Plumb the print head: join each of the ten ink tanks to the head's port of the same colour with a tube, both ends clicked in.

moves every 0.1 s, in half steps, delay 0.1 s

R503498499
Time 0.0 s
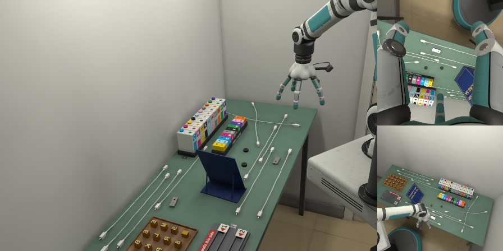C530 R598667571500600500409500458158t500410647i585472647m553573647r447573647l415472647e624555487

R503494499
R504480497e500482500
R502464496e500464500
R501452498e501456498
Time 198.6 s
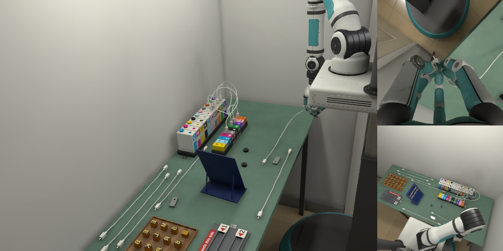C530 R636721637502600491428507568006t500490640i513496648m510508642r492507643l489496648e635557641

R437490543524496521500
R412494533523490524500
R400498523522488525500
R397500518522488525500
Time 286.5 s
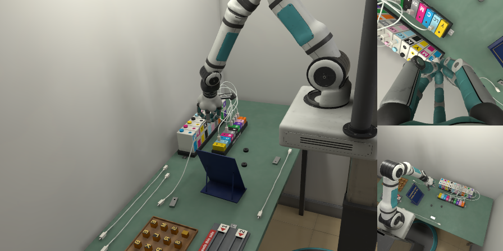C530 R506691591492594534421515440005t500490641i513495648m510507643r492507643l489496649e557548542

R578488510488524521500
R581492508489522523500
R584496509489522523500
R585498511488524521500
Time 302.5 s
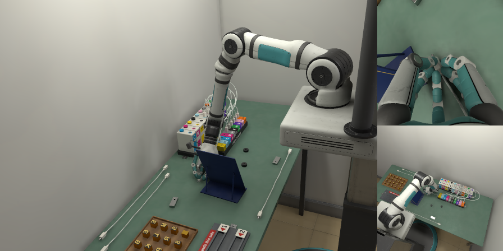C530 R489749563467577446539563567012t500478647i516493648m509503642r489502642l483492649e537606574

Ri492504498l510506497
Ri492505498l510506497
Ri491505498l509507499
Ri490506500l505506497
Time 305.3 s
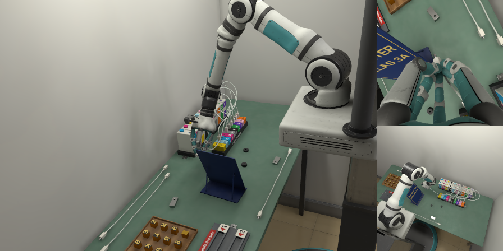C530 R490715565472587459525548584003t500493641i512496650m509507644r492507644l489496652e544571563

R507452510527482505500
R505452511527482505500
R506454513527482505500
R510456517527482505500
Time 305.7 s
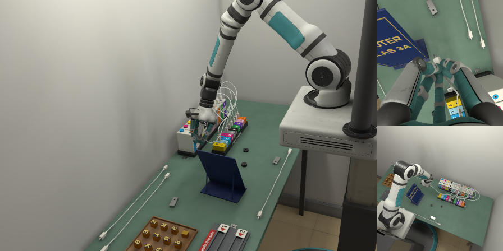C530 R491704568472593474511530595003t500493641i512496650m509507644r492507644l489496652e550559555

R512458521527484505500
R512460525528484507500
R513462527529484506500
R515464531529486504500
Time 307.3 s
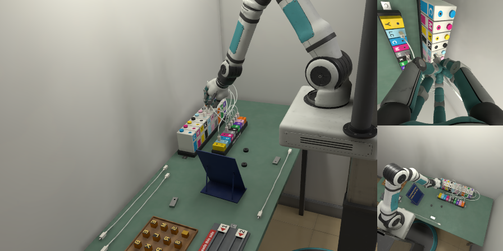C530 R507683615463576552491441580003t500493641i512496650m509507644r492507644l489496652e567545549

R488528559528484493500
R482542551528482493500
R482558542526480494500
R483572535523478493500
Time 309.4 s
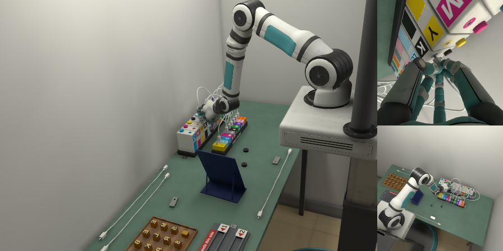C530 R496712640451554568469416544003t500493641i512497650m509507644r492507644l489497652e548582575

hold
Rt500502499
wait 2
Rt500502499i472508482m488487490
R503512496497500499500t500505497i469509479m486484487r513485487l536511477
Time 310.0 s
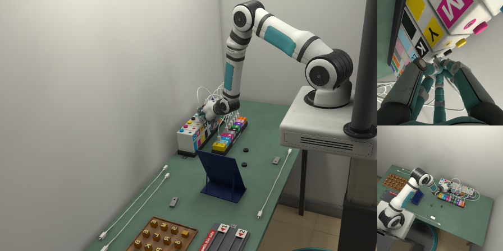C530 R496713639450552569470415543003t500494641i512497650m509508644r492508645l489497652e548582575

R503516496500500500500t500510493i462511471m482479480r517480480l543513468
R504524494i460512470m481478479r518478479l545513467
R506528493500500500500
R507532492501500502500i460511469m481477478
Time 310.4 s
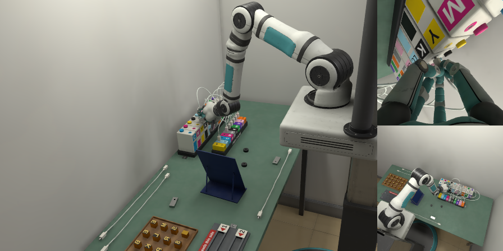C530 R496713639450550570471414541000t500500637i512498650m508509645r493508645l489498652e547584575

R507534492500498500500t500504497l545512466
R506532495i459511468r518477478
R508528494496500497500i458511469
Rm480475477
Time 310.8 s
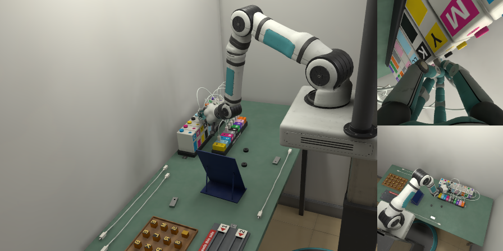C530 R497715639448547571473412538000t500500637i512499651m509509645r493509645l490499652e546587576

Ri457511469
R506526495i456511468r518475477
hold
Rt500503498m480474476
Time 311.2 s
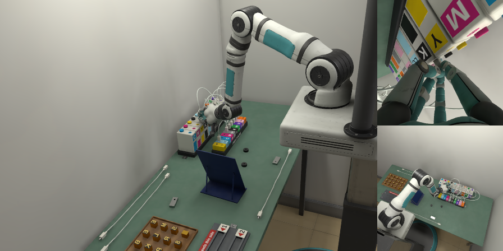C530 R497715638448546572474411538001t500501636i511500652m508510646r493510646l489500652e546587576

Ri456510468l546510466
hold
Rt500504498i455511468
R505524497493500494500t500503498i456510468r518475477l545510467
R503514501486500489500t500497502i468507479m486481484r513482485l533506478
R500506504481502487500t500487507i493499494m497495496r504495496l510499491
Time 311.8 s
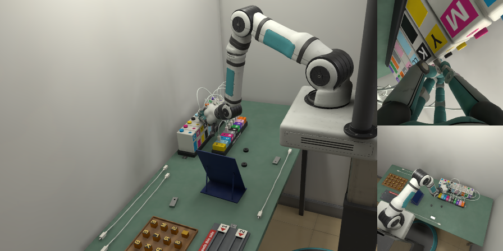C530 R497715638448546571473411538002t500502637i511501651m507510646r492510646l489500652e546587576

R499498507487502491500t500481509i507494496m504504500r497505500l495495495
R497494508i511493496m504506501r497507501l490494496
R498494505t500490504i508494493m503507501r496508502l492495494
R503492501i506497496m502507501r497507502l495497497
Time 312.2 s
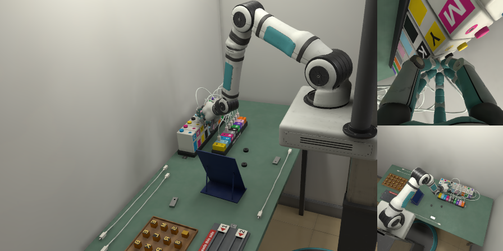C530 R496714640451555568468417545017t500484646i517495648m511513646r490513646l483495647e547583575

R512486488i501500500m501503501r499502501l499500500
R519478475t500497500i501500502m501502501r499501500l498500502
R528468462t500497500i501500502m501501500
R531464459
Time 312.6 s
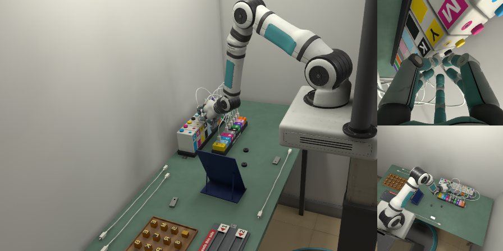C530 R498711636451556567468417545026t500480647i520493646m512518647r488517647l480494647e548579574

R520476473
hold
hold
hold
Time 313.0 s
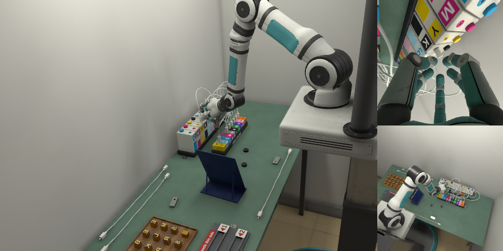C530 R502707631451556567468417545027t500478647i521493647m513518646r487517647l479493647e550573571

R497476488498504505500
R490452478495510513500
R483444473493516519500
R480448472491522522500
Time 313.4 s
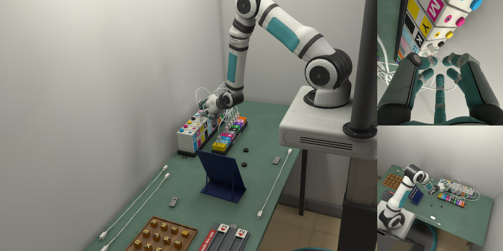C530 R500700629451554569476416549027t500478647i521493647m513518646r487517647l479493647e550569567

R479452470491522527500
R479454470492522526500
R481458469492522526500
R480464467491520527500
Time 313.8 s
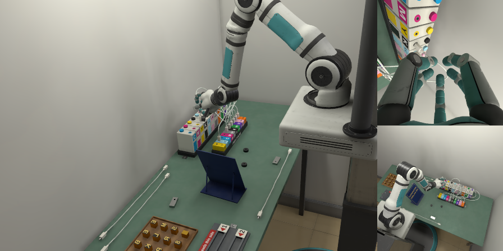C530 R495690622454550573501418557027t500478647i521493647m513518646r487517647l479493647e549562558

R477468466489520528500
R476472467491520527500
R475476466491520527500
R477480465489520528500
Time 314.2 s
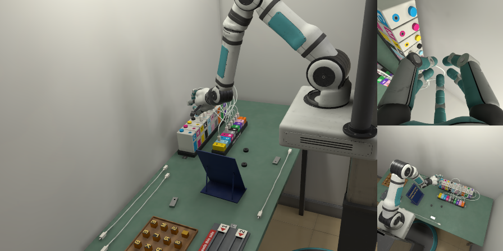C530 R489683615456546577527425561027t500478647i521493647m513518646r487517647l479493647e548558550

R476482463489520528500
R476486463489520528500
R477490465489518528500
R477494465489518528500
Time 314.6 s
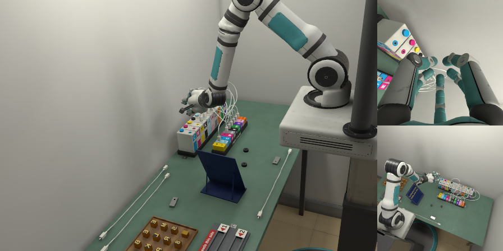C530 R483680606458544579551439561027t500478647i521493647m513518646r487517647l479493647e545557542

R477496465489520528500
R475496466488520526500
R477496466490518525500
R477498466491518527500
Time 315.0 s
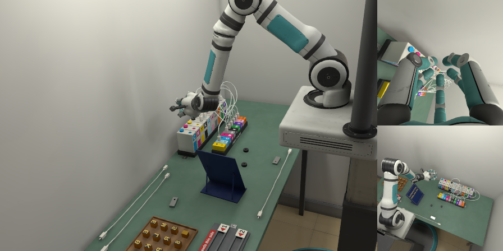C530 R477679598461543582571457556027t500478647i521493647m513518646r487517647l479493647e541558536

R478500468489520528500
R478498468489520528500
R479498470489520528500
R479498470489520528500
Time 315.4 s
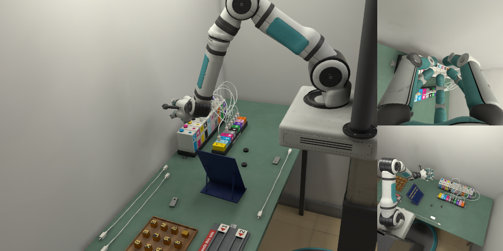C530 R472679591465542584586478547027t500478647i521493647m513518646r487517647l479493647e538560530

R479498470488520526500
R479498470490518525500
R481500469491518527500
R482500471489520528500
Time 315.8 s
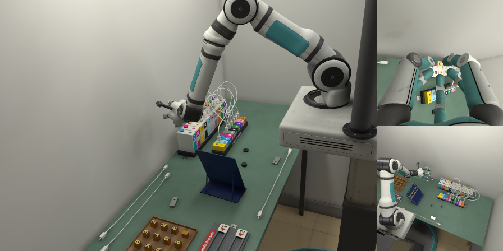C530 R467679584469542585594499534027t500478647i521493647m513518646r487517647l479493647e535562525

R480500472489520528500
R480502472491520527500
R483504473490522525500
R483506473488522526500
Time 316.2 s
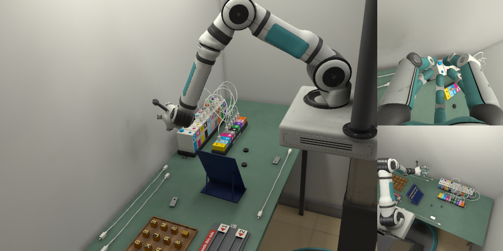C530 R462680578474543587596521518027t500478647i521493647m513518646r487517647l479493647e532565521

R483506473488520526500
R483510473490520525500
R482512475490522525500
R483516477490522525500
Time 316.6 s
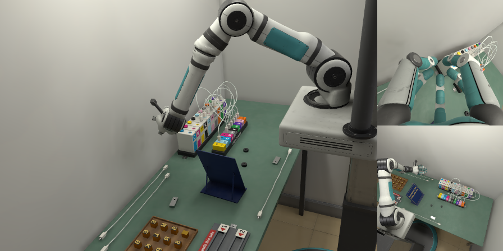C530 R458682571480546587591541499027t500478647i521493647m513518646r487517647l479493647e529569517

R484518476490522525500
R485518478489524523500
R486520480489524523500
R487524482489524523500
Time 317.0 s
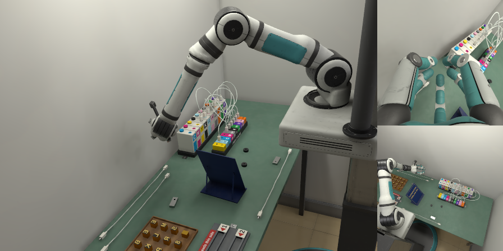C530 R454687566487550586580556479027t500478647i521493647m513518646r487517647l479493647e526574514

R488524484489524523500
R490526483489524523500
R490528485491526522500
R491528486490526520500
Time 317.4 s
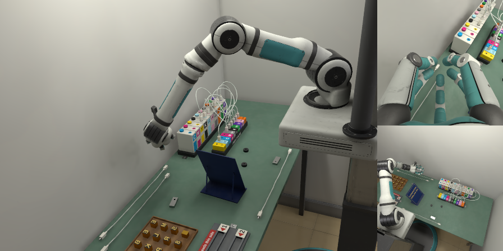C530 R451693562494555583564566461027t500478647i521493647m513518646r487517647l479493647e523581513

R492530488490526520500
R492532488490526520500
R492532488490526520500
R492530488490526520500
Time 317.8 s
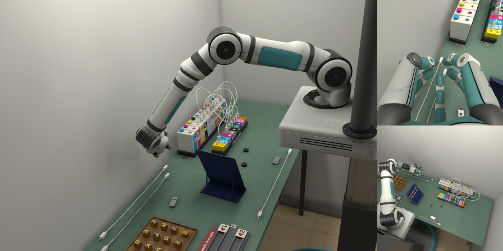C530 R449700559501560580546571446027t500478647i521493647m513518646r487517647l479493647e519588512

R492532488490528520500
R492534488492528520500
R493536490491528518500
R493536490489528519500
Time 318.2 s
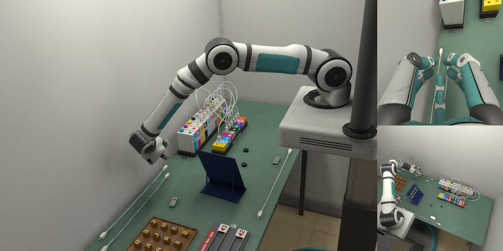C530 R446709556509567574519572433027t500478647i521493647m513518646r487517647l479493647e517597512

R494536492492528520500
R494538492492528520500
R495542494491528518500
R495544498492528515500
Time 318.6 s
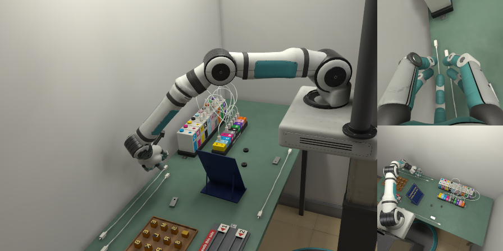C530 R444718553514574566493567427027t500478647i521493647m513518646r487517647l479493647e515606514

R497550504494518510500
R502552508496508506500
R503532507
R504508503
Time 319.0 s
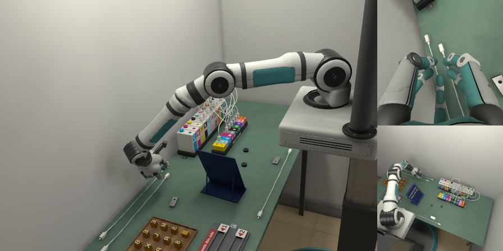C530 R444729554517577561479564426027t500478647i521493647m513518646r487517647l479493647e514617516

hold
hold
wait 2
R504498503
hold
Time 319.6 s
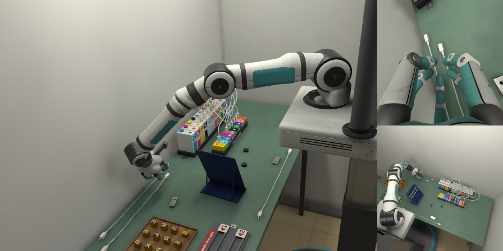C530 R444730554517577561480564426027t500478647i521493647m513518646r487517647l479493647e514618516

R504496503
hold
hold
hold
R511516519500504500500
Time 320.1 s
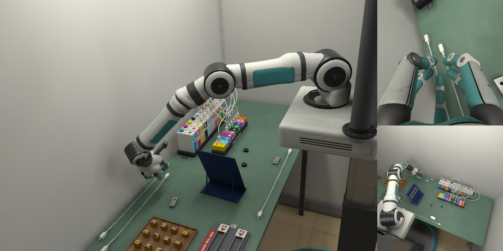C530 R444730554517577561480564426027t500478647i521493647m513518646r487517647l479493647e514618516

R515534537500506500500
R517542545500506500500
R517540545500506500500
R519540544500506500500
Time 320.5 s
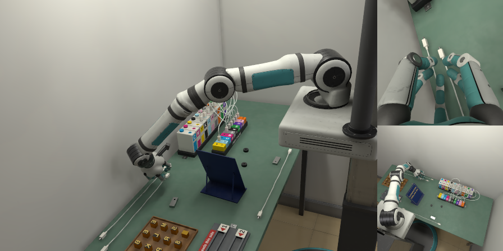C530 R446736561519577561477564426027t500478647i521493647m513518646r487517647l479493647e514624520

R517540541501506502500
R513544527
R508546512
R506538504
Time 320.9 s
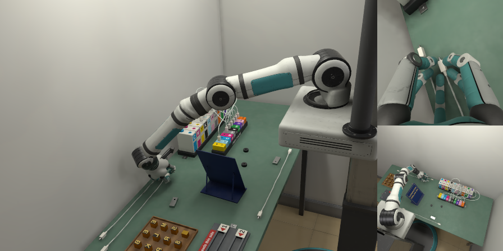C530 R449746569522577560474564428027t500478647i521493647m513518646r487517647l479493647e516634524

R508536503r498505503
R510532506m502509505r497510505
R511530508t500502500i498501500m499512506r498510506l502500500
Rt500505500i495502500m497509505r500507505l505501500
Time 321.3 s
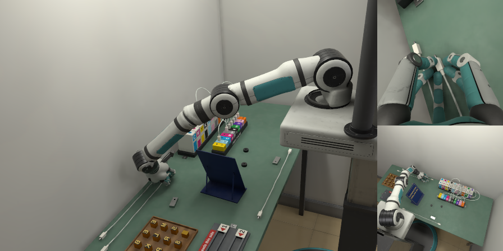C530 R448749568521578560473563427016t500478647i521493647m514506642r490506642l479493647e517641524

Rt500505500m496508505r500507506
Rt500501500i494503499m497510505r501507505l505502500
Rt500500499i493503499m499513505r498511505l506502499
Ri493504499l506503499
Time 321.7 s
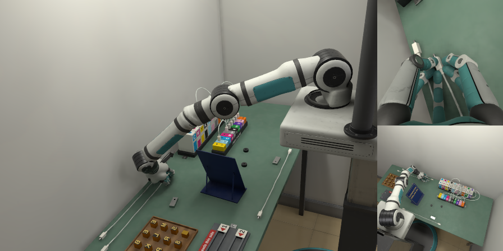C530 R448749568520578560474563427012t500480648i519492648m512503642r491503642l483494647e517642524

Ri492505498l507503499
Ri491505498m499513505l508503499
Ri491506498l508504498
Ri496505498l510505499
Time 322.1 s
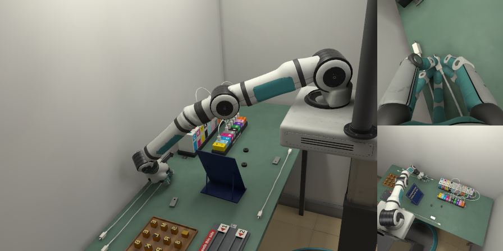C530 R448749568521578560473563427012t500480647i515492649m513503642r491504642l485493649e517642524

Rl511506500
Rl511506499
R515528508501500497500t500505497i486508492m494505501r502504501l512508491
Rt500510495i478510487m490500497r506498497l518511484
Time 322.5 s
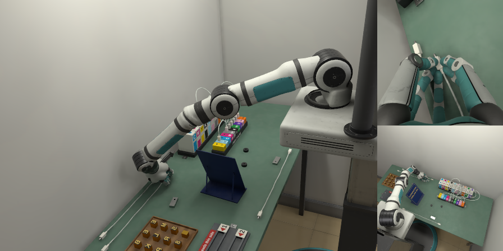C530 R448749569521577560473563427012t500480646i516492650m513504642r492505642l490492652e517642524

R515524508t500513493i472512483m487495494r509494494l523513479
R515512508i474512483
R514496507l524512482
R512472507
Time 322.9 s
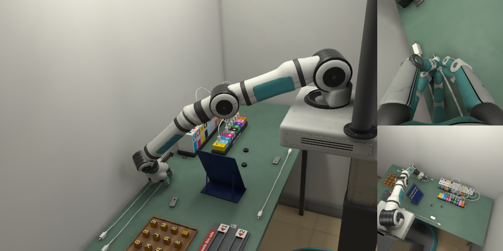C530 R448749569521578559474563427007t500486644i513493649m510505642r492505642l489493650e517641524

R509446505
R504428498
R503432496
R504458498
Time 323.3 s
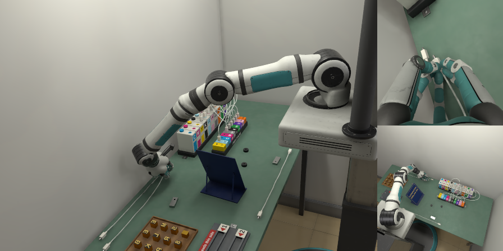C530 R449740570521577560474564427005t500490641i512495649m510507643r492507643l489496649e515626524

hold
hold
hold
R500470500500498500500
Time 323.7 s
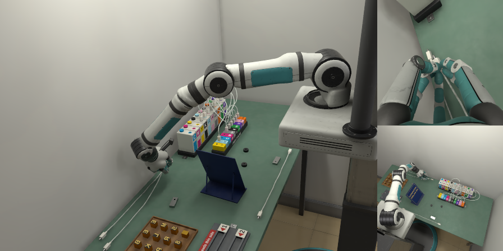C530 R449735569521577560474564427005t500490641i512495649m510507643r492507643l489496649e514621524

R496442497501494497500
R494430496506484493500
R496434495509474487500
R494436492511470486500
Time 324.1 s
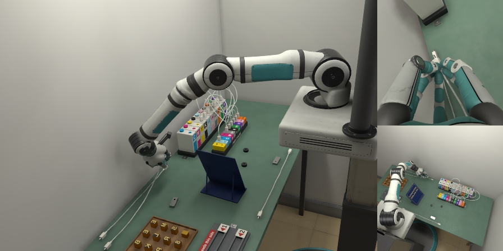C530 R448727569520576562478565427005t500490641i512495649m510507643r492507643l489496649e514612523

R494438492511470486500
R496440495511470486500
R494440496511470486500
R493442494511472486500
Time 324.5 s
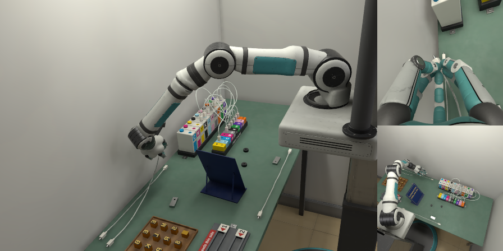C530 R446713568513569571502572430005t500490641i512495649m510507643r492507643l489496649e516601519

R495444494512472483500
R496444495512472483500
R496444495513472485500
R496444495513472485500
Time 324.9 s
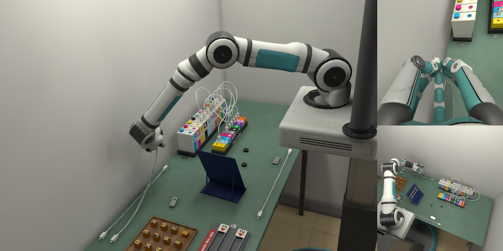C530 R444698566502561580529576441005t500490641i512495649m509507643r492507643l489496649e518592516

R496446495515472484500
R496446495515472484500
R496448495515474484500
R496448495515474484500
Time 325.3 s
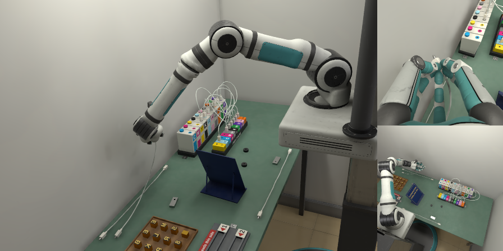C530 R442686565491552585549576458005t500490641i512495649m509507643r492507643l489496649e522583514

R496448495516474483500
R496446495517474485500
R496448497517474485500
R496448497516476483500
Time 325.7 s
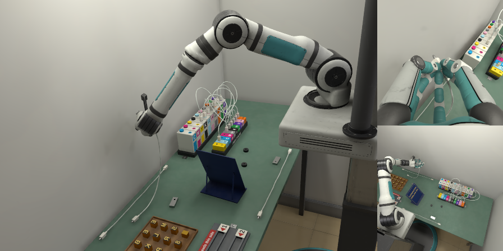C530 R440675564479543588565573479005t500490641i512495649m509507643r492507643l489496649e525575512

R496448495518476482500
R496448495519476484500
R498448496519476484500
R498448496519476484500
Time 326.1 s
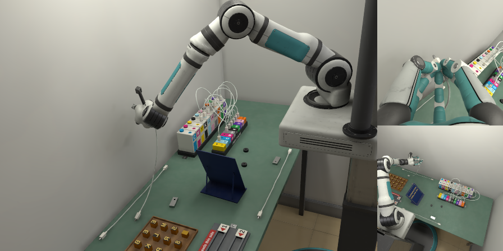C530 R438663563468535588576565502005t500490641i512495649m509507643r492507643l489496649e530568512

R501448497521478483500
R505448497521478483500
R512452497521478483500
R524464500520480482500
